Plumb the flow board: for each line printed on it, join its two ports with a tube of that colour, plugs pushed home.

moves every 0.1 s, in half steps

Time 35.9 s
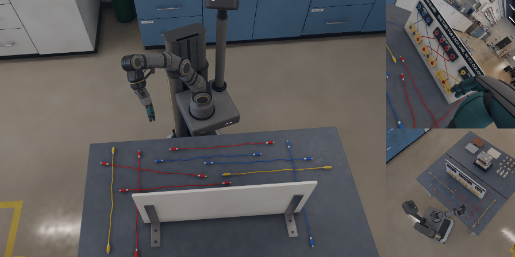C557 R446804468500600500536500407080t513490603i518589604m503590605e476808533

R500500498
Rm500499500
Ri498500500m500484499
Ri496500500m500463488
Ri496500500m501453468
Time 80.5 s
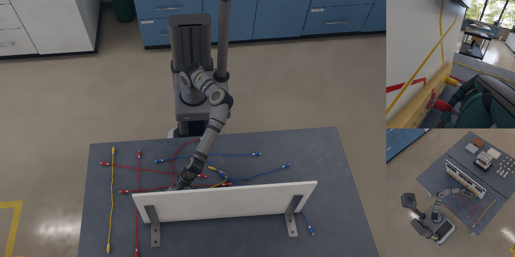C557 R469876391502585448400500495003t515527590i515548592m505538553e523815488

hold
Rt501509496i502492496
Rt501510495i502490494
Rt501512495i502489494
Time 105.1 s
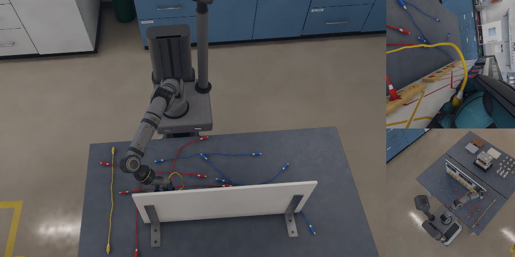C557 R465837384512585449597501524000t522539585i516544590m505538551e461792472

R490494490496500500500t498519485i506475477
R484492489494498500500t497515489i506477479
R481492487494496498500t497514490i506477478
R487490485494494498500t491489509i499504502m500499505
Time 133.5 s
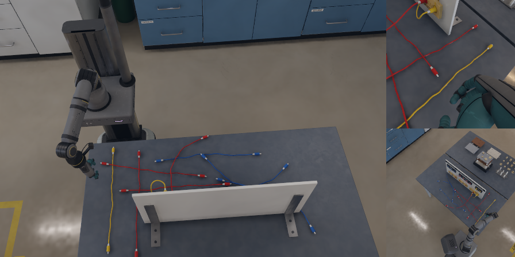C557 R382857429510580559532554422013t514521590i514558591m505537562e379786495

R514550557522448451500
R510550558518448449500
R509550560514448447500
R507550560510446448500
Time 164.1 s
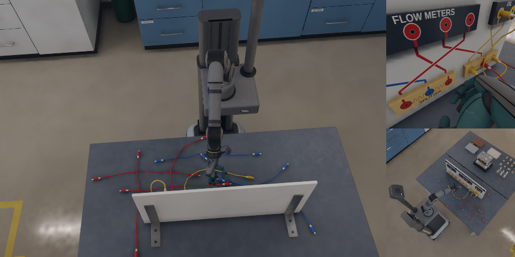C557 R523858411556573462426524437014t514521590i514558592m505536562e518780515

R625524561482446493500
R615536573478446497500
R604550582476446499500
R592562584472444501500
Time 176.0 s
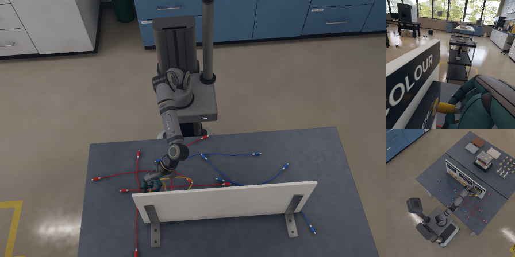C557 R449836387494579439401500511001t510530589i515548591m505538553e462790490

hold
hold
R503502484498500500500
R503502482496504500500
R505502480496506500500
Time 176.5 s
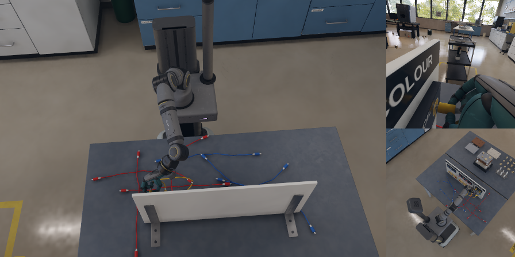C557 R449836387493578438401500512000t509530589i515548591m505538553e463790490

R507500478498508500500
R509500476
R509500476
R511500476
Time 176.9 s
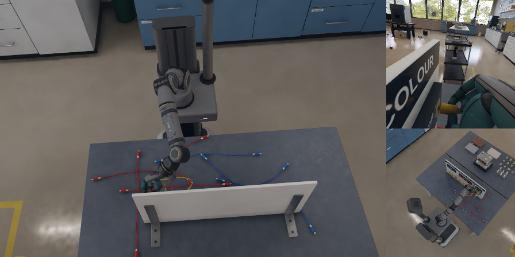C557 R449836386490578438401500517000t507531588i516548591m505538552e464792488

hold
hold
R509500484
hold
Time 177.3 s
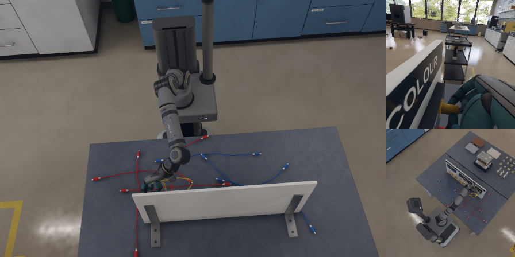C557 R449836385490578438401500517000t507532588i516548592m505538552e464793487

hold
R502498496500486500500
R496498504500476500500t510521487i506476482
R494498504500476500500t503508496i501490495
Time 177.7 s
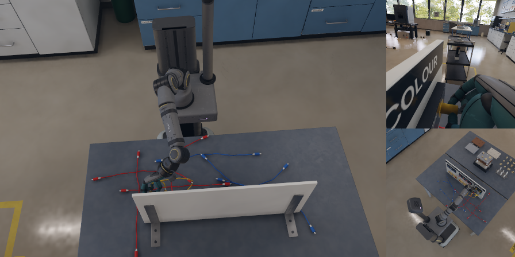C557 R449836385493578438401500512000t507531588i515548592m505538552e463791489

R496500502t499500500i500499500
Rt499500499i500501500
Rt500500499i500502499
R500500500500498500500t500499499i500502499
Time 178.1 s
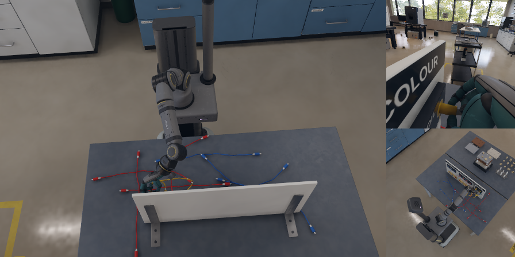C557 R449836385497578437400500505003t506529589i515550592m505538553e462788491

R498500502t501495500i500505499m500500501
Rt504489502i499510499m500499505
Rt506490502i499508500m500500505
Rt506496501i499504500m500500505
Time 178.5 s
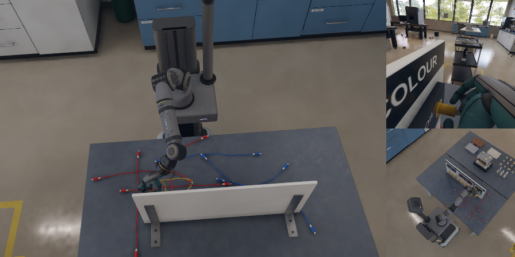C557 R448836386497578437400500505016t510520590i514559591m505537556e461788492

R500498500m500501504
R498488510t502502500m500500503
R497472524m500500504
R496450544m500499504
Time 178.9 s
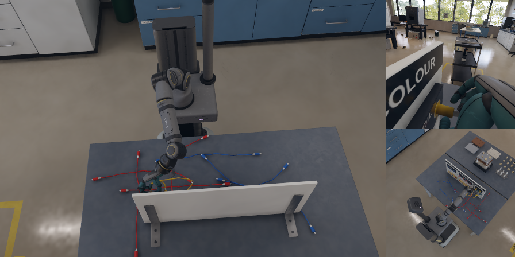C557 R448835387497578437400500505016t513520590i514559591m505537561e461787493

R496436558m500499502
R496446548
R497468530
hold
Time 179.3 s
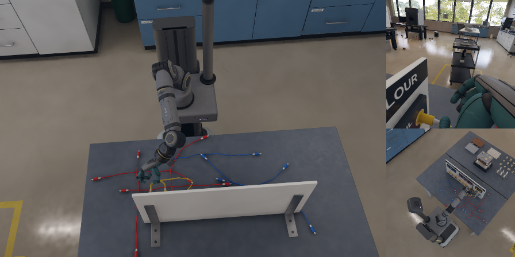C557 R448827394497578437400500505015t514520590i514559591m505537563e462780501

hold
hold
hold
R499494522502488500500
R502488544506474500500
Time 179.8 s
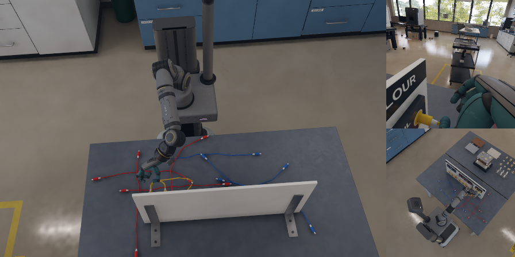C557 R448826395498578437400500504015t514520590i514559591m505536563e462780502

R511484564510456500500i500499500
R523484571516446499500
R545490562518438497500
R562496547520434495500
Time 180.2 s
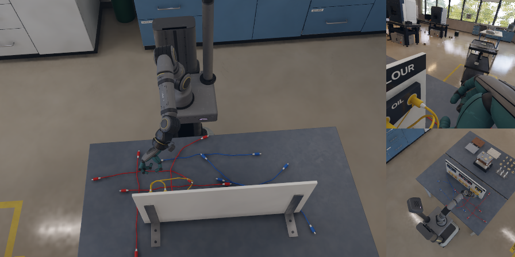C557 R452824406514582444403502478014t514520590i514558591m505536563e464772517

R581506531518430491500
R597514516516430489500
R610526507513430487500e486500505
R620536505509430484500
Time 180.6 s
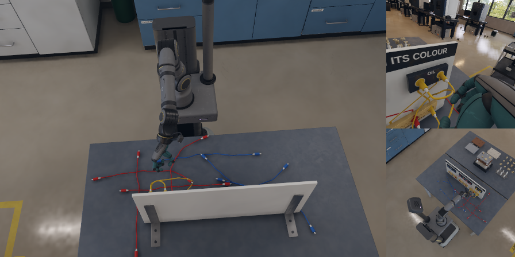C557 R467826410536585462418509444014t514520590i514558591m505536563e466771522

R624550507505432482500
R626558509501434480500
R623568515499438480500
R619576519495440480500
